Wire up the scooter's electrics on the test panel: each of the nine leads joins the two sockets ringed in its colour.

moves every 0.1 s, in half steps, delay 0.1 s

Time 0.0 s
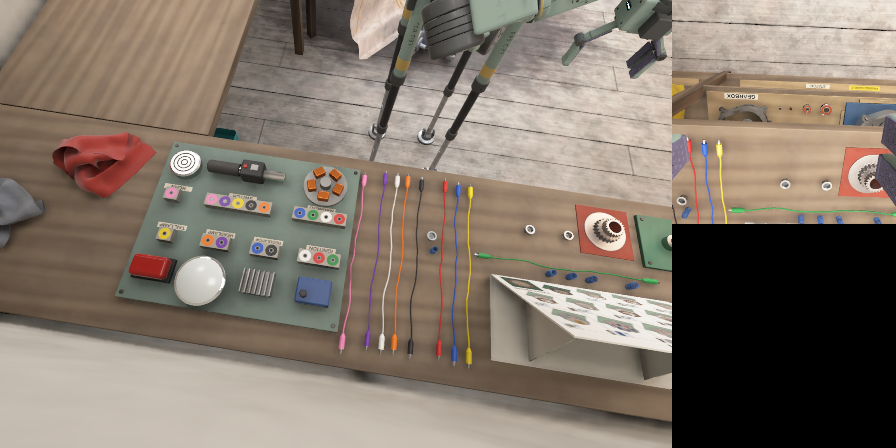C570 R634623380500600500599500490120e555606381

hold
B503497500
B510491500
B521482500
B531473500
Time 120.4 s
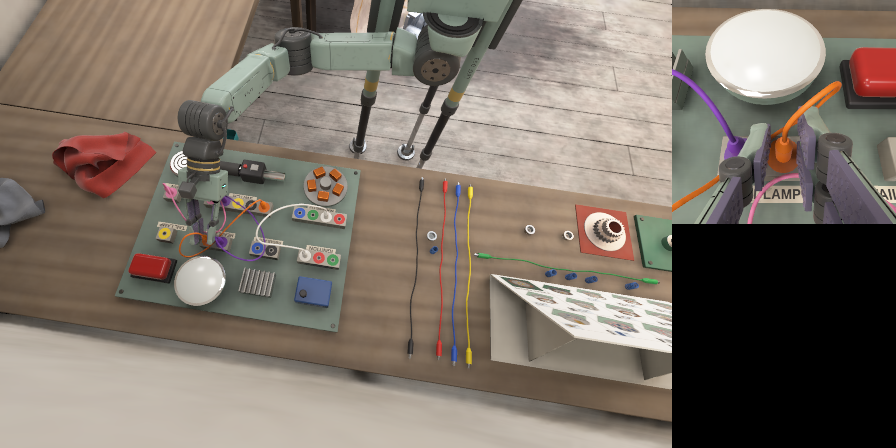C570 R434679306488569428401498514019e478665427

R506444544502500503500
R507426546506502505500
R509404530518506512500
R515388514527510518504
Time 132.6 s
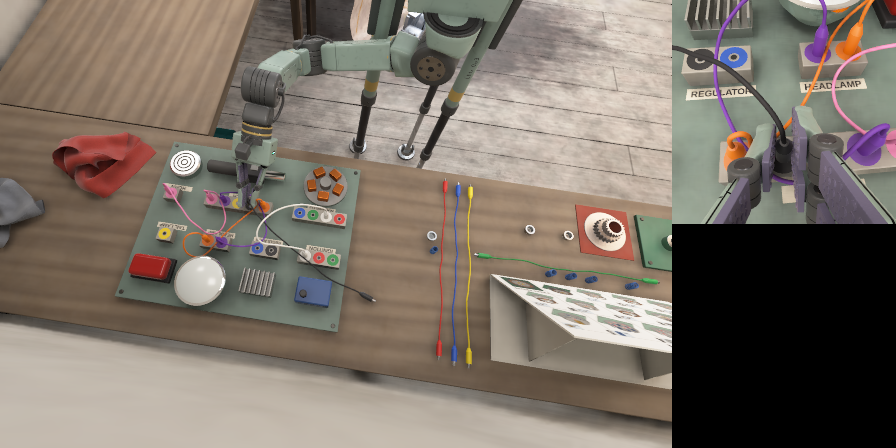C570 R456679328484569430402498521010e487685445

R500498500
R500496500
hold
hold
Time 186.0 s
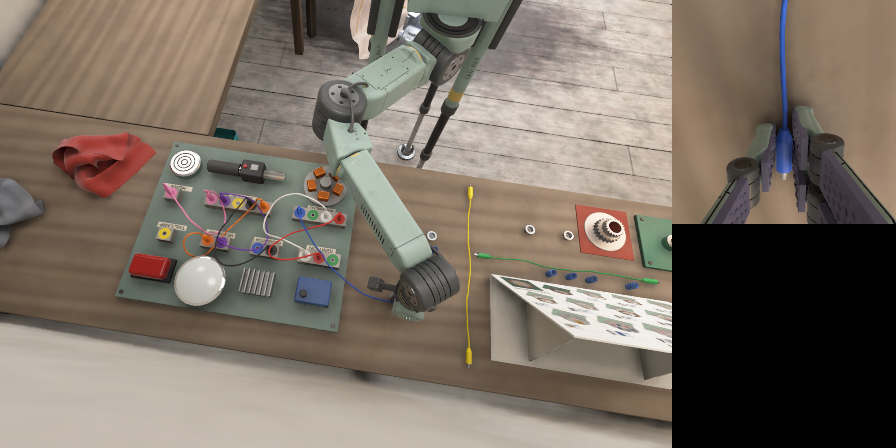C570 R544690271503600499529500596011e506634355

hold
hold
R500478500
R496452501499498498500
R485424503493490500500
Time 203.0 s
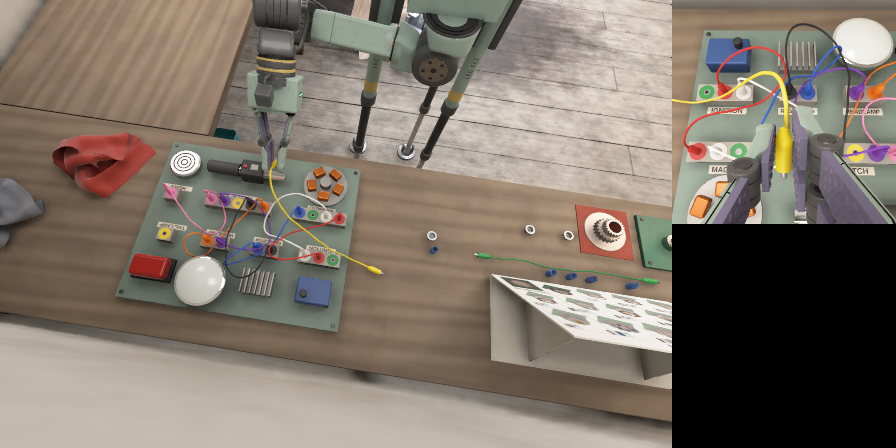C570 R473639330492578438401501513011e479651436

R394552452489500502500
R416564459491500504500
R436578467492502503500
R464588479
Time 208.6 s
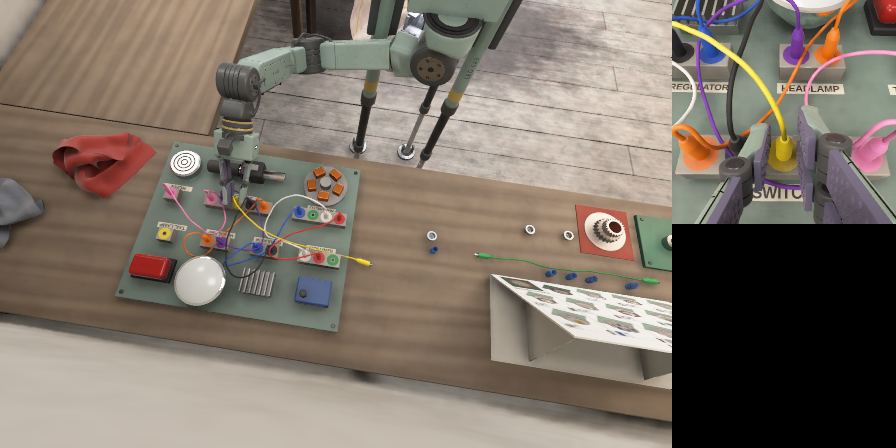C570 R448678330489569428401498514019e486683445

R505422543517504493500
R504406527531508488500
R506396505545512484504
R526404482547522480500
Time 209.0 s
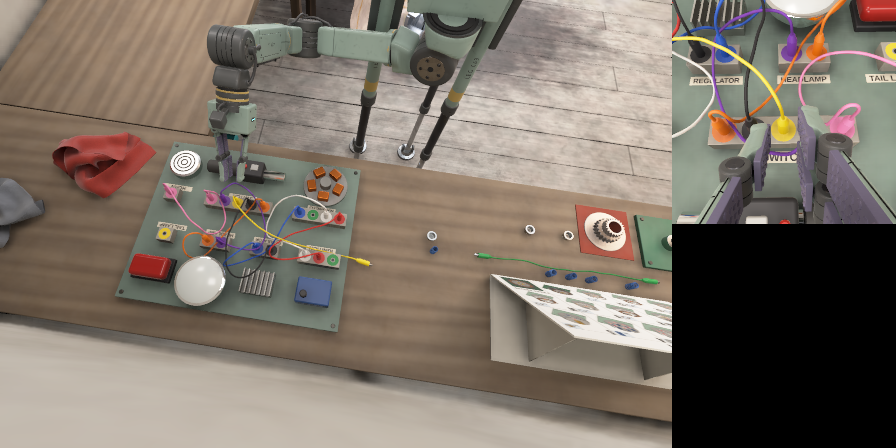C570 R449663339490577437401501517019e482667446

R551416465546534478500e491340414
R582448450534548479500e505364423
R604474440526558482500e513398430
R614496436519562485500
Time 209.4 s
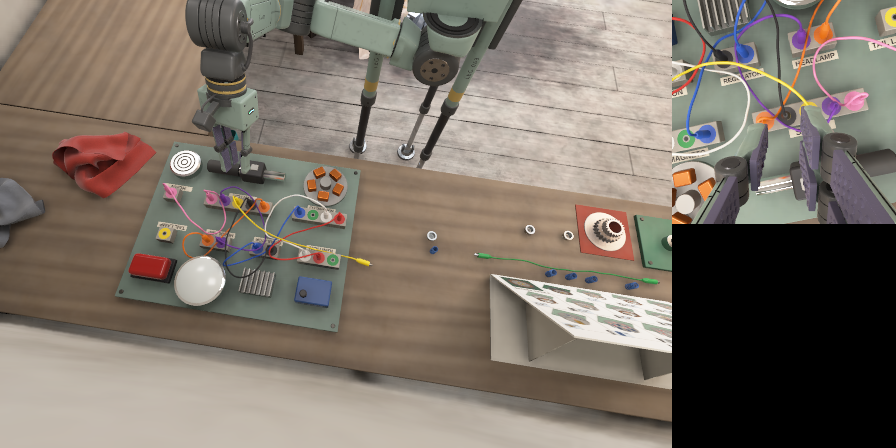C570 R459646332493593465409508540023e480635429

R620498431515564487500
R619500433512564489500
R620500431513566491500
R617500434513566494500
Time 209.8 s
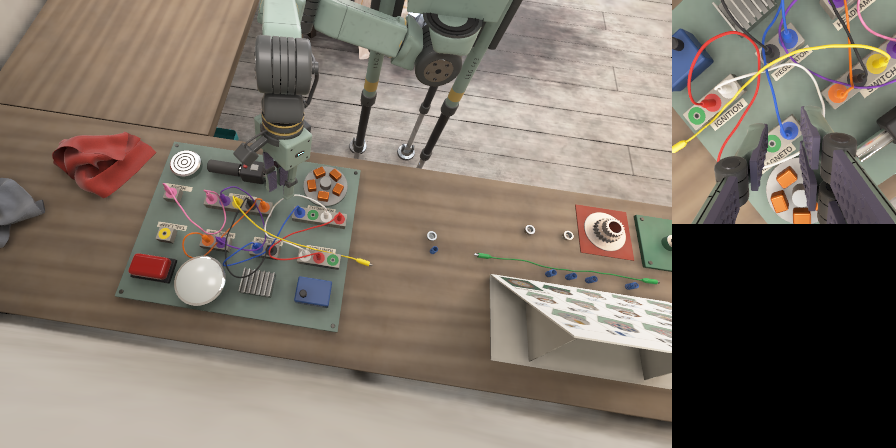C570 R483645319490598481436508576023e483622413

R619500433512566496500e541466387
R617504434511566498500e547476385
R610516438510564500500
R593542448507558503500
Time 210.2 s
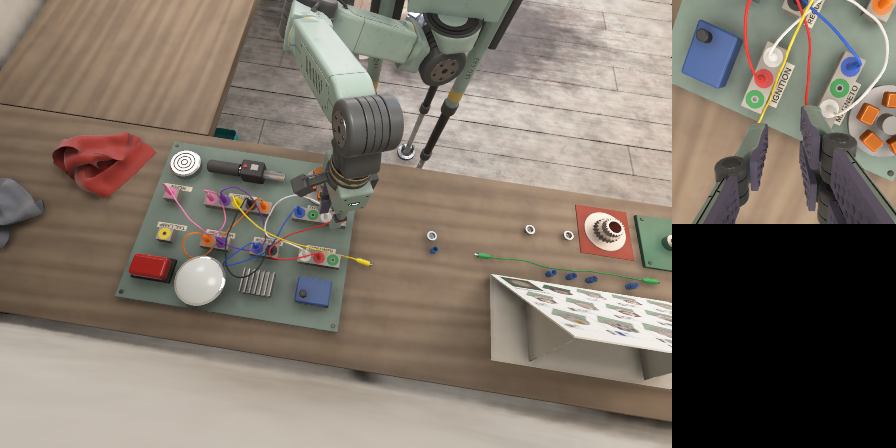C570 R508645305487599495478502597023e492613390

R570572461504550502500
R538596478500538500500
R516608491498528501500
R500602500496520501500
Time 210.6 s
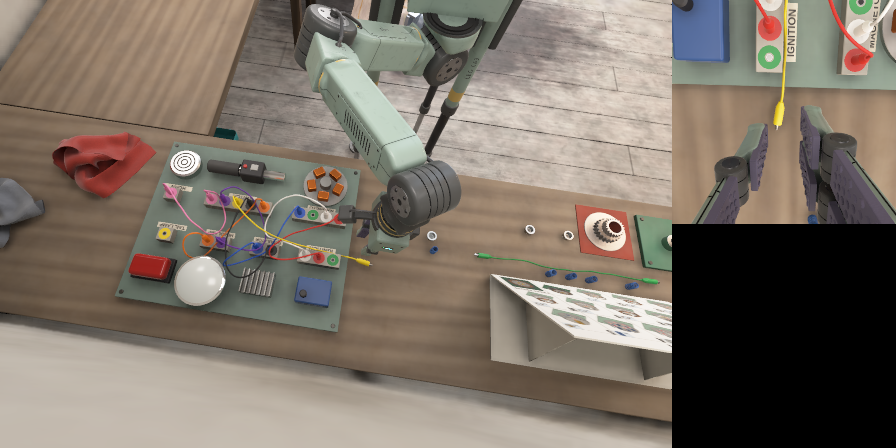C570 R523659296485599505514497599023e498614376

R498596501497516499500
R497578499497512499500
R500556500497508499500
R500528500
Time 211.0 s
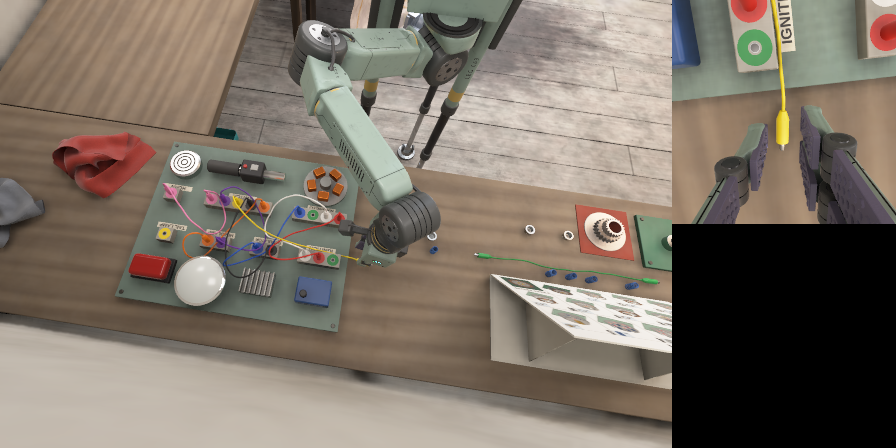C570 R523678296485599505526499597023e495621375

hold
hold
hold
hold
R497514502
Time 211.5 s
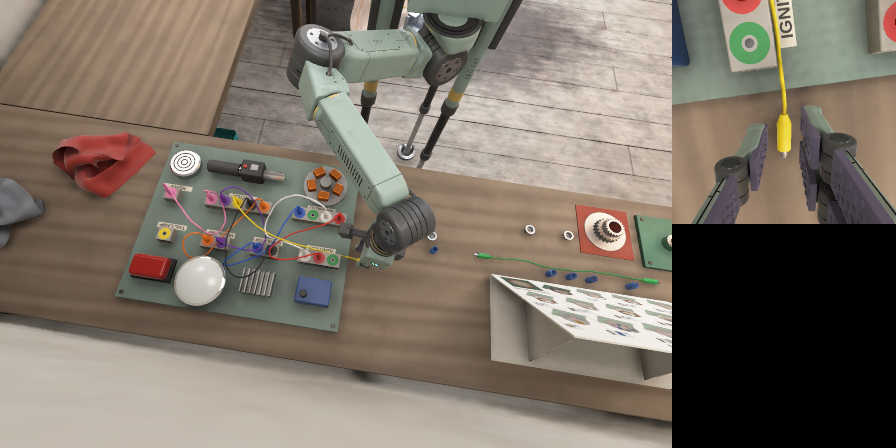C570 R523682296485599504527500596023e494623375

R494530502501500497500e489522502
R494538502e488528501
R494534499
R497520499
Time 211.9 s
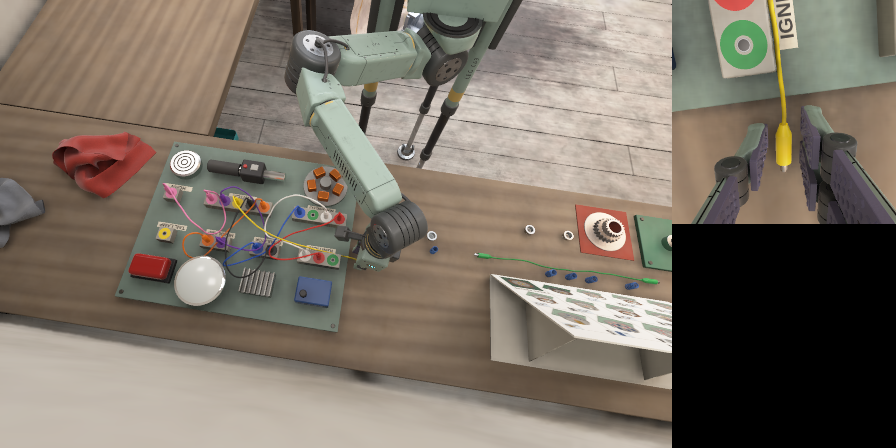C570 R522688296487599504527500596023e493626376

R498506501
hold
R500500500499500498486
hold
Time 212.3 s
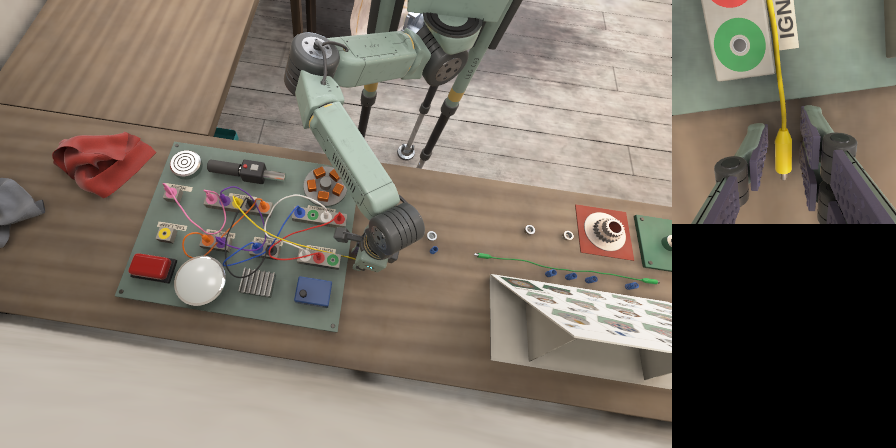C570 R522689296487599504527500596023e492627376

hold
hold
hold
hold
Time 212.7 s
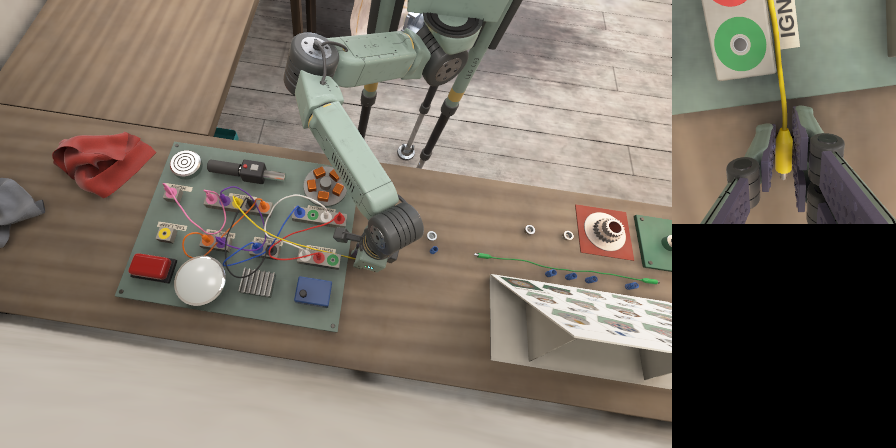C570 R522689296487599504527500596011e492628376

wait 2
R503476501
R502452499498498501500
R487426499493490500500
R466416499487480499500
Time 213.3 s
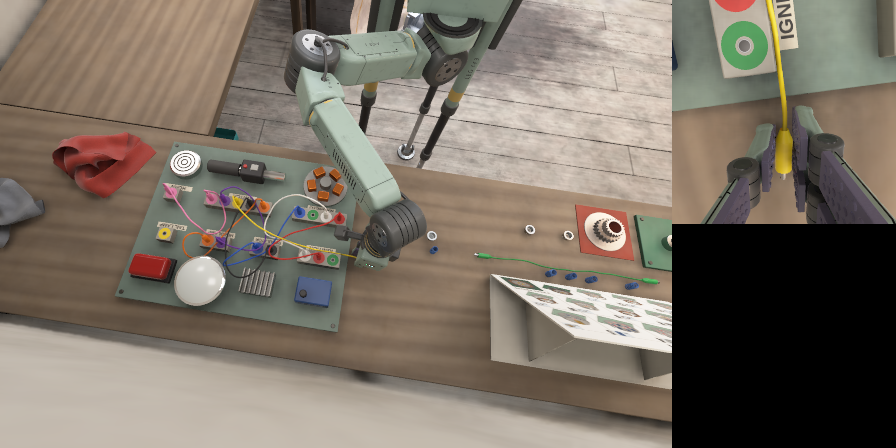C570 R522684296487599503527500596011e493625376

R441406502481468501500
R425408504477462502500
R416406505473458504500
R411410505473458504500
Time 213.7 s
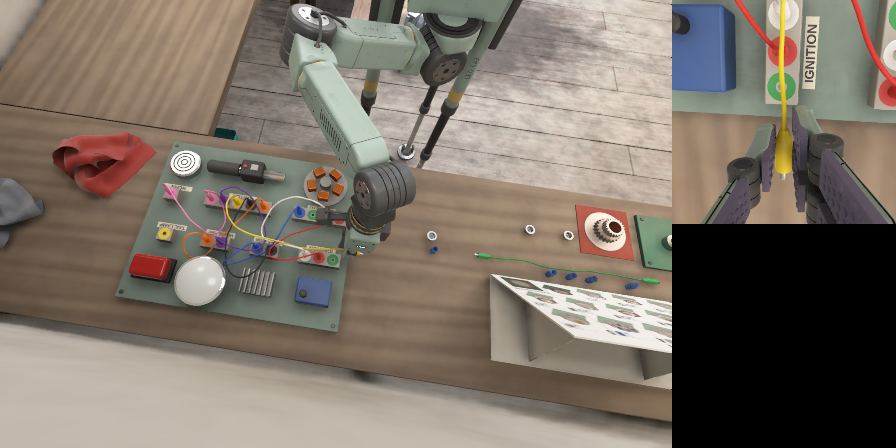C570 R512666296487599489507512599011e489620388

R406420504474458508500
R395434502476458511500
R386452501479458515500
R379472501481460515500
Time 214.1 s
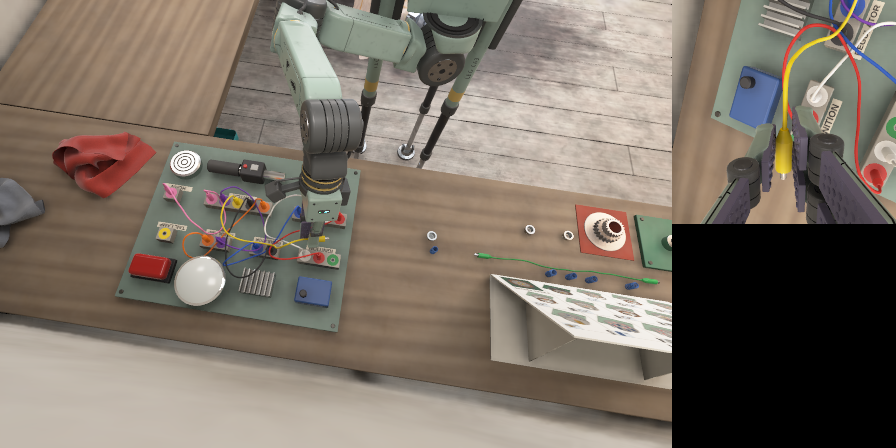C570 R492649297489594467477530593011e485621402

R374488500484464516500
R374498500484466516500
R374502500485468517500
R374502500486468519500
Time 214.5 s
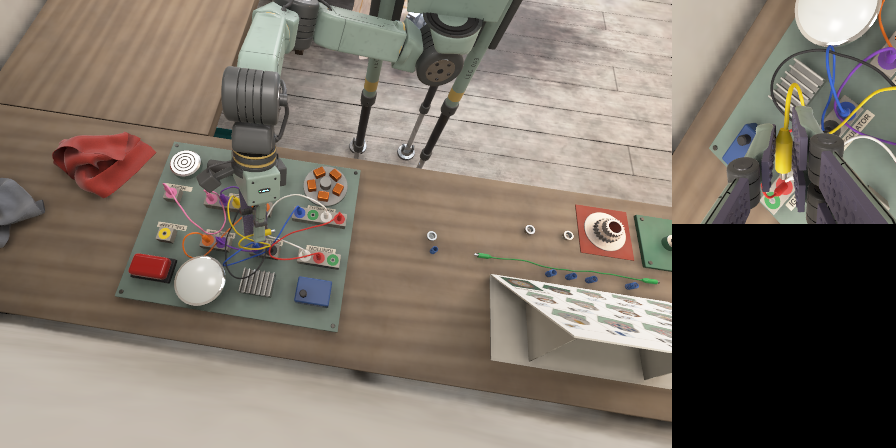C570 R467645298490588454450536579011e481628408

R375502499488470521500
R375502499486470522500
R378502499486470522500
R374504500485470525500
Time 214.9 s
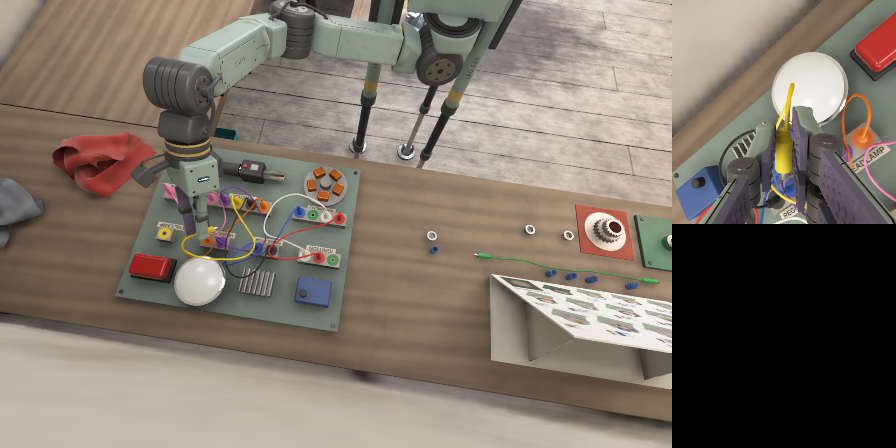C570 R441646298491582444430535562011e480634407

R378510497485470527500
R388522497486470529500
R411548498489470534500
R437574497493470536500
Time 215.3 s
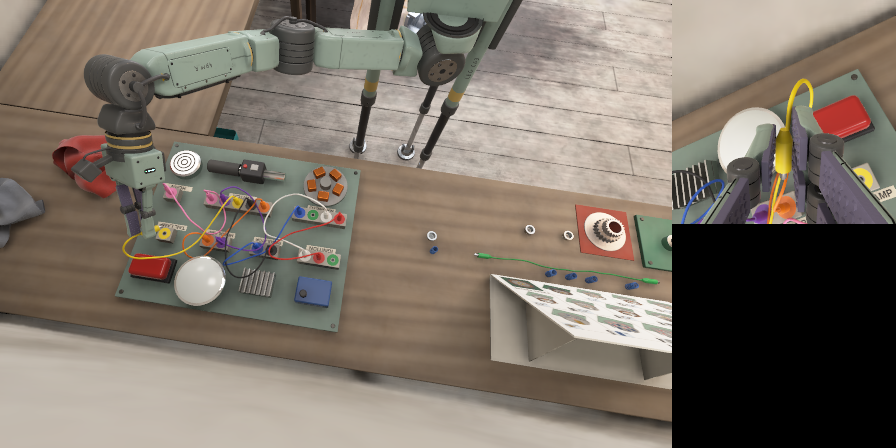C570 R416648298491574434413526542011e481637398

R467586498499472530500
R486590497503474522500
R499586498505478518500
R502582499506482515500
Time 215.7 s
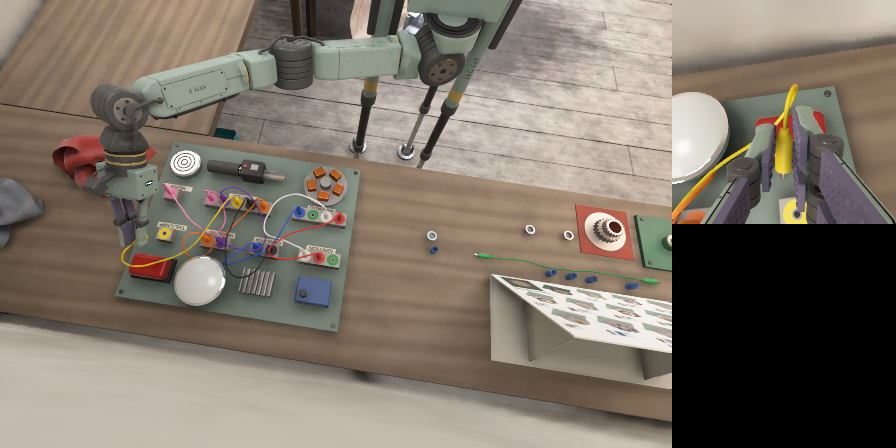C570 R407664298490571430403508522011e480646396

R501564502501490509500
R501548502
R501526504
R502510506
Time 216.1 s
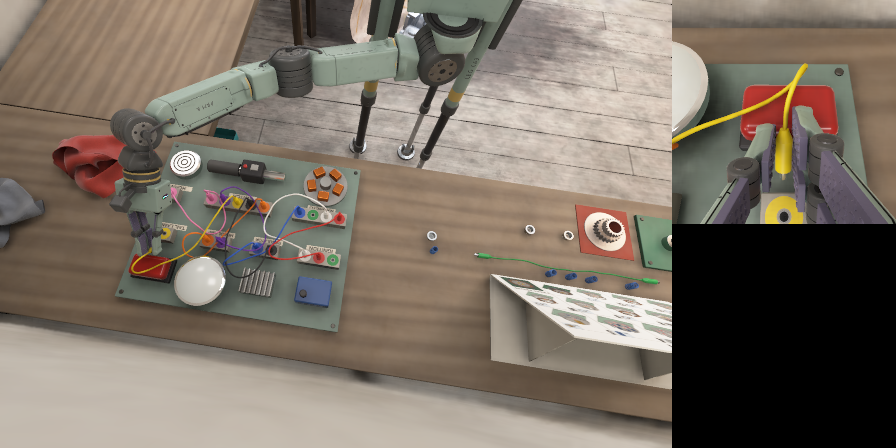C570 R407678299490572431401500514011e479654399

R504496512
R503492518
R502490520
R503492518
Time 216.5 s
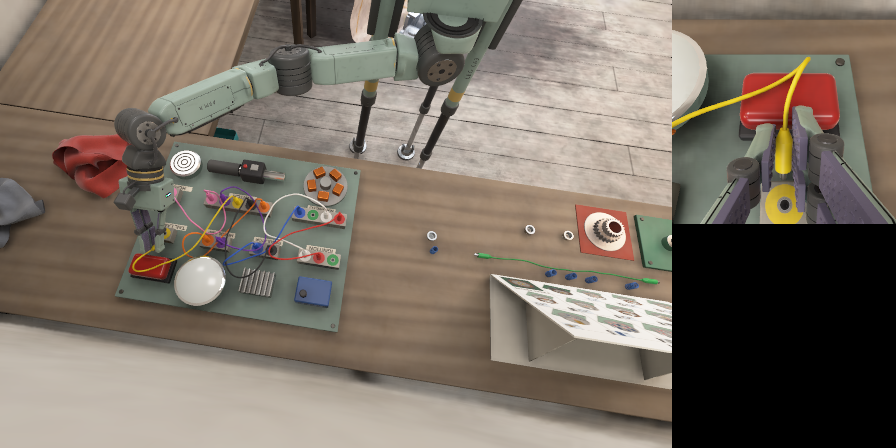C570 R407679301490571431401500514011e478655403

R503494518503500501500
R501498516
R500498510
hold
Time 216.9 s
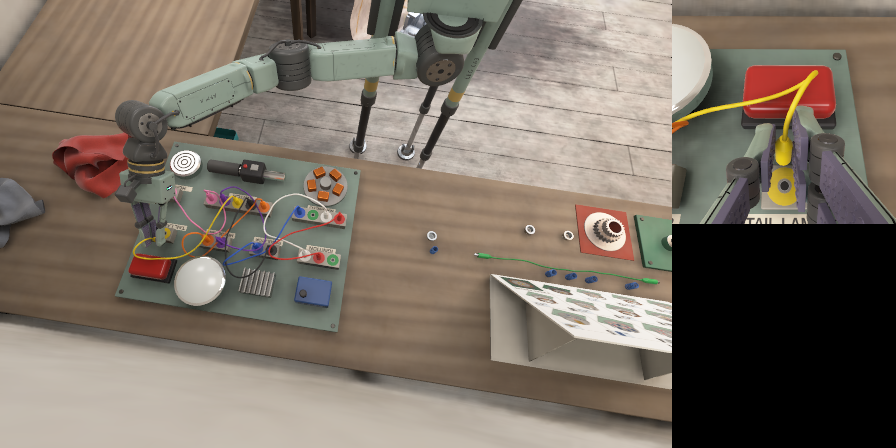C570 R408678304490572431401500514011e478656406

R499500503
hold
R499498503500500500494
R499490503493500500494
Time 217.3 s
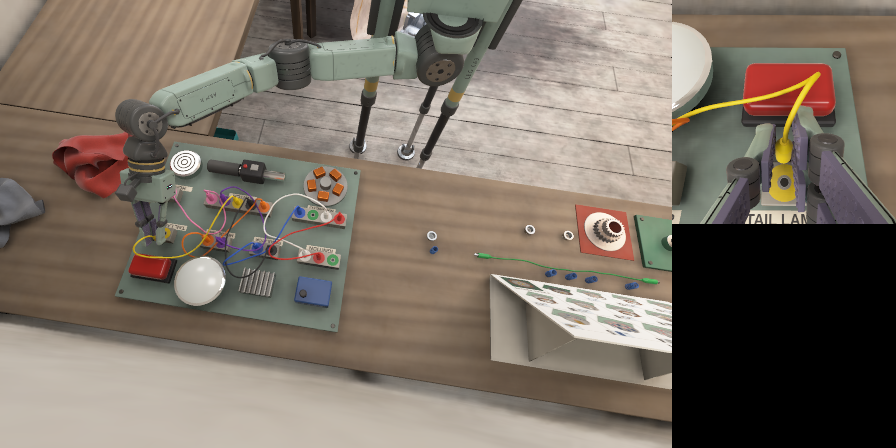C570 R408678304490572431401500514011e478656407

R500482507488500501494
R503482522491500501500
R504490531496500501500
R501498526
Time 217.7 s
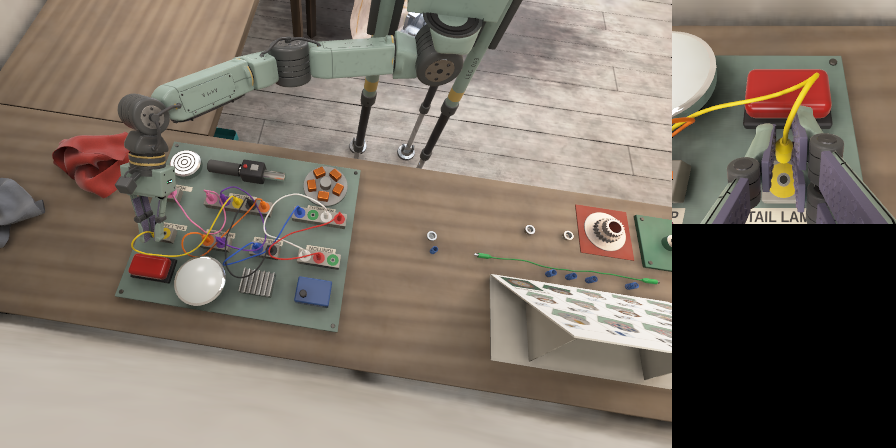C570 R408675306490568427401500514011e477657411

R500506510
R502512499
R501518497
R500518500
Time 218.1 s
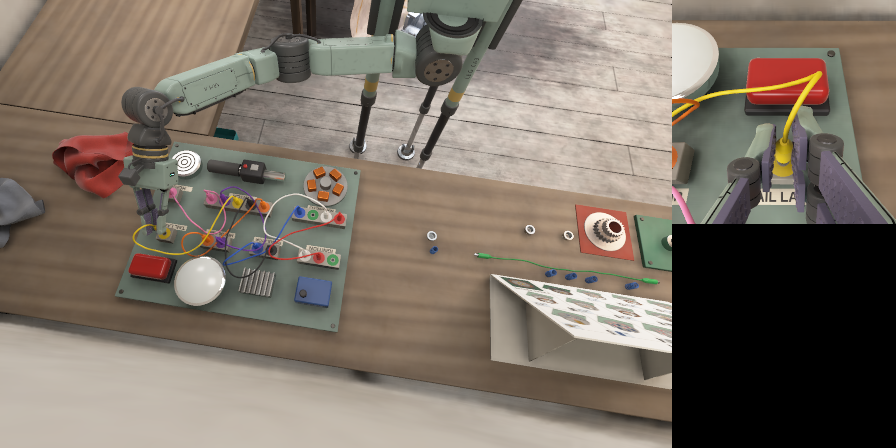C570 R409676309490567427401500514011e477659415

R500516500
R500516500
R499514498
hold
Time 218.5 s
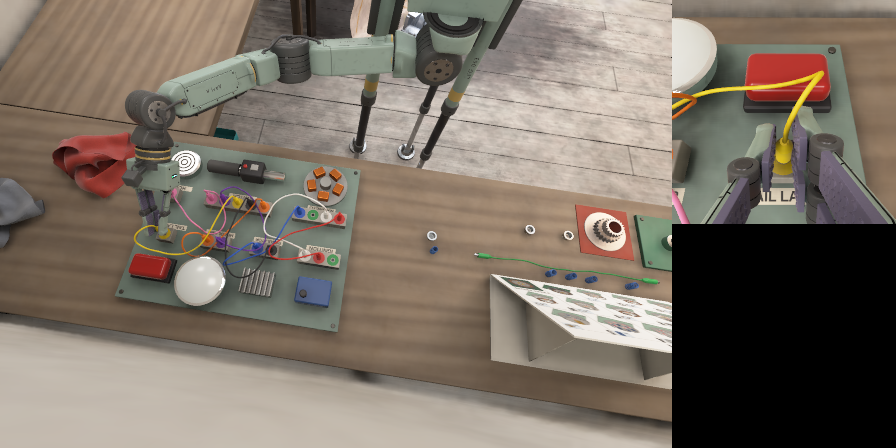C570 R408677309489567426401500514011e477660415

hold
R501516497501500502500
R501518497501498502500
R499526498501484502500
R498532497502476499500
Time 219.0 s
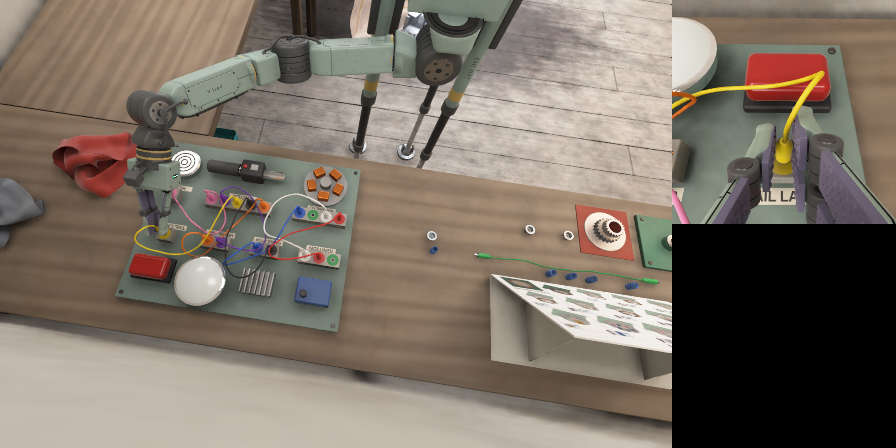C570 R409677309489566426401499514011e477661416

R498532497502494499500
R499526496504520499500
R501522497504536499500e501524540
R501522497503534498500e502516535
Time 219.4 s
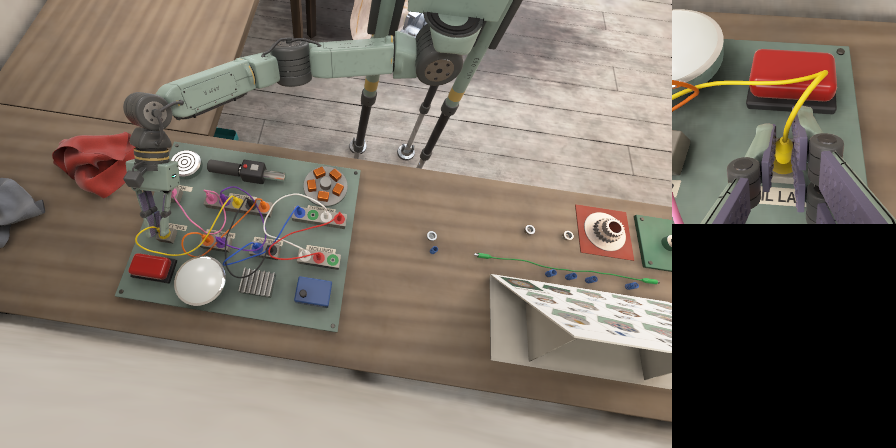C570 R409679309491566425401498511011e477662415

R499522498502508496500e502508506
R499520498502482496500
R499510498503480498500
R500500500
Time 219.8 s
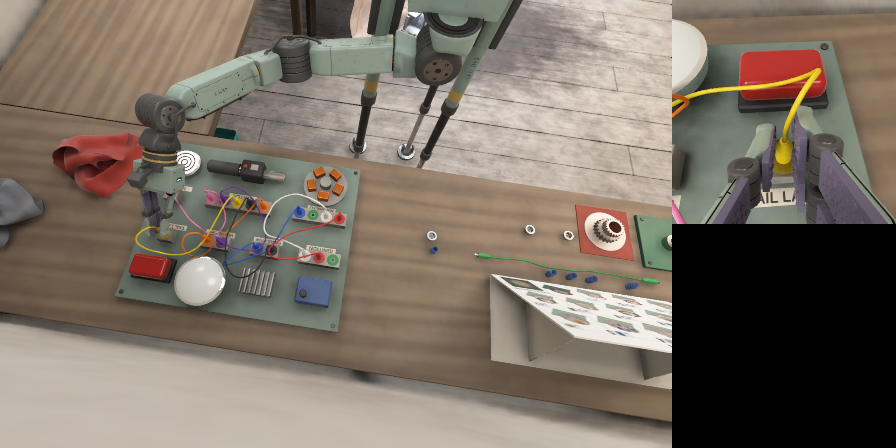C570 R409679309486566426402499518011e477663417

R500498500
hold
hold
hold
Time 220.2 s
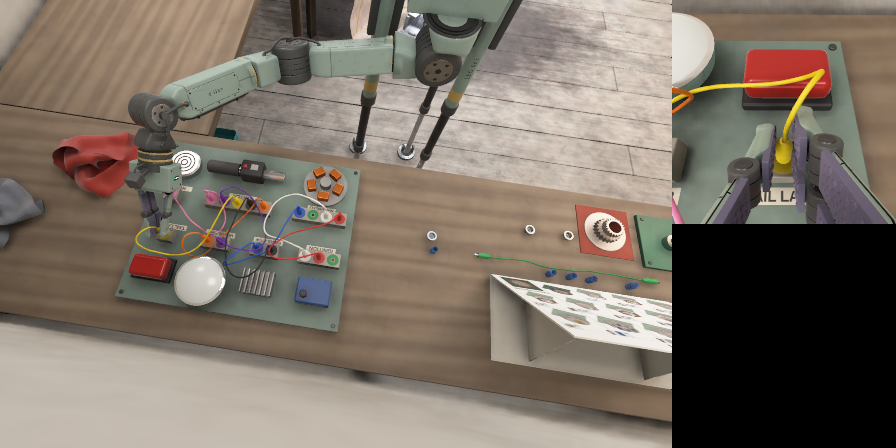C570 R409679309488567426401499515011e477662416

R500500500500500500510
R500500500500500500508
hold
R501498504
R502484520
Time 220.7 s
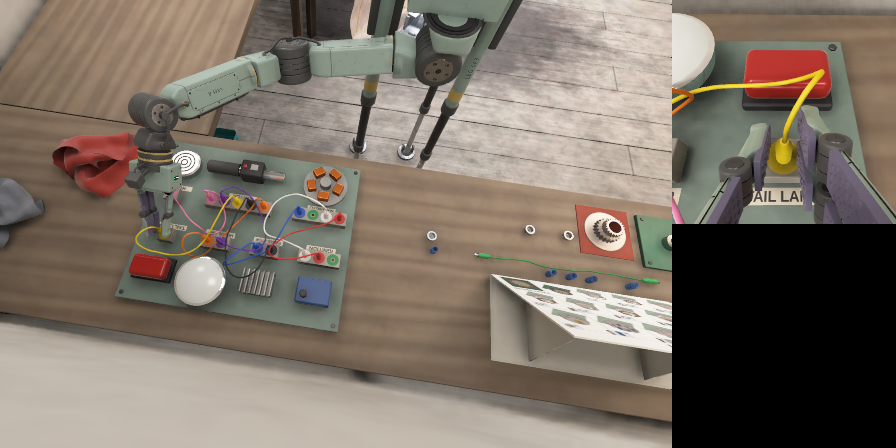C570 R409679309488567426401499515019e477662416

R503466537
R507442546501500509500
R509426545504504519500
R509412530508508536500
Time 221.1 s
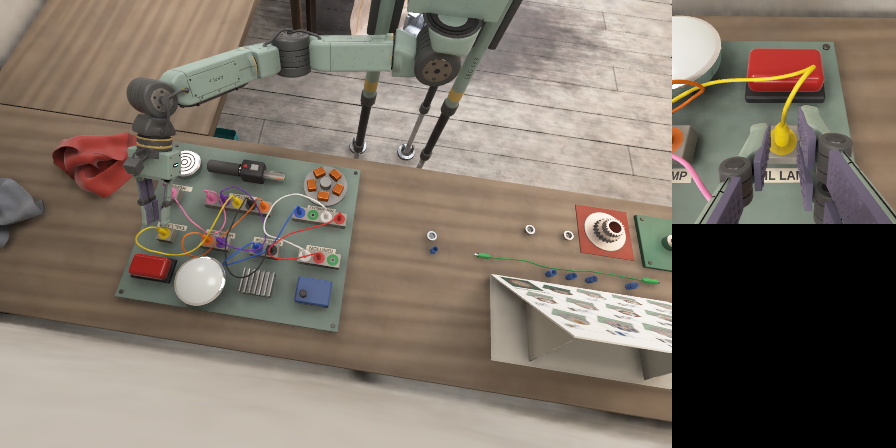C570 R409672315487567427401497515019e477660422

R512410511509510548504
R532412497515508553500
R557420495519504552500
R591444491523496537500
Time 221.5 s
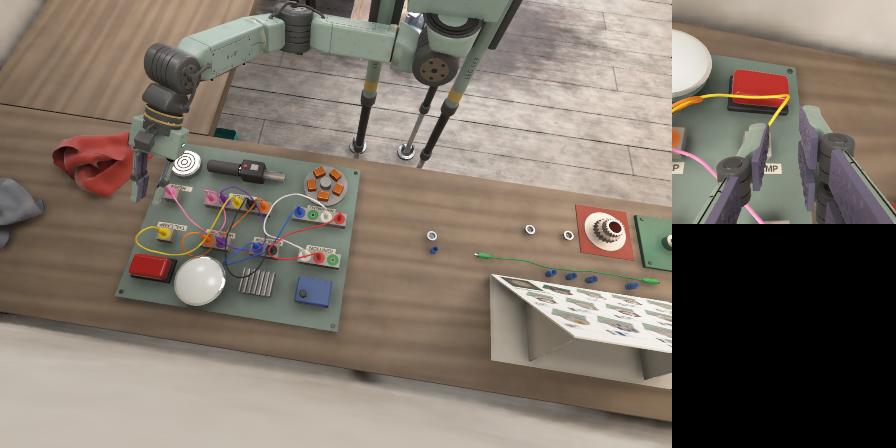C570 R413654319462564433408466519023e478650432

R616474488525488519500
R627494487527484508500
R630498488527482503500e506460491
R635500487527482501500e505458479
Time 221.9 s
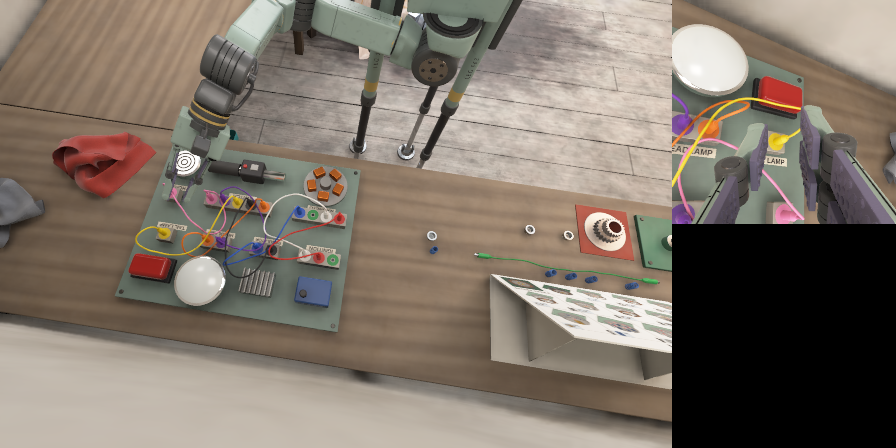C570 R435646317453566441416446506023e480637436

R635500487527482501500e506456469
R635500487527480501500e508452465
R635498487526478499500
R635498487528478498500
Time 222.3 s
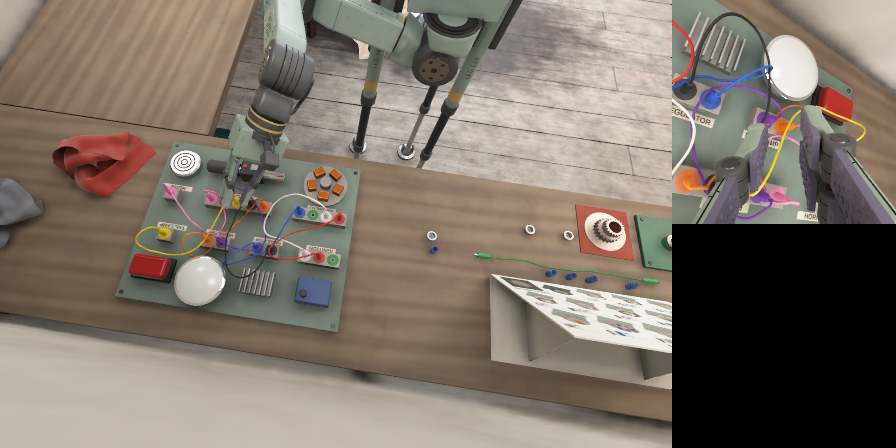C570 R462646314458575449418445486023e482628431

R632500487528480498500
R635500484525478497500e504480424
R632498487525478497500e502494416
R632500487524478496500
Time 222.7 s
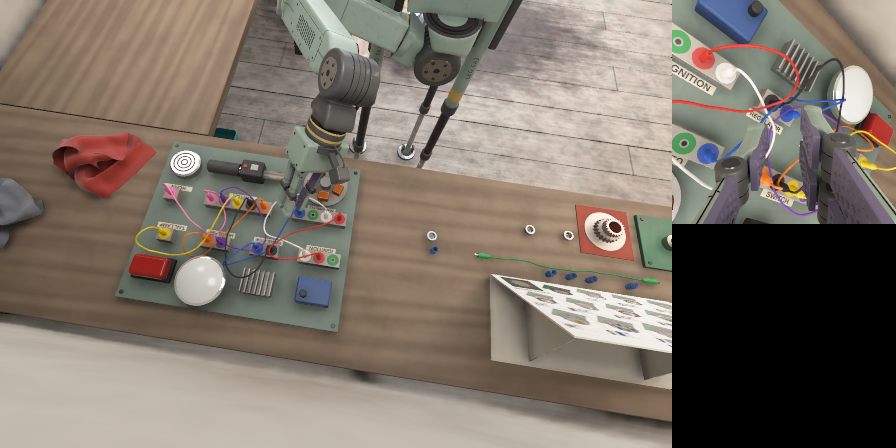C570 R489646312465584458422449464023e484620420

R635498487524478496500
R633498488524476496500
R630498488522476497500
R632500487521476495500
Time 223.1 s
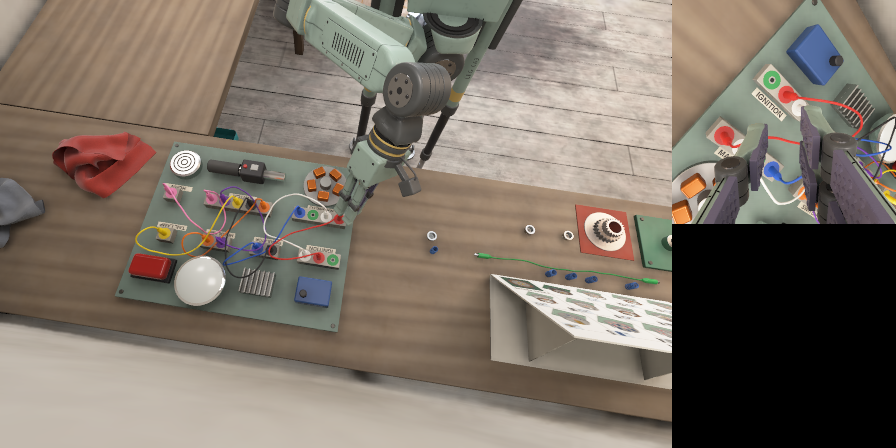C570 R517645309472590468428458444023e488614403

R630500488521476495500
R633500486522476492500
R630500488520476494500
R630498488520476494500
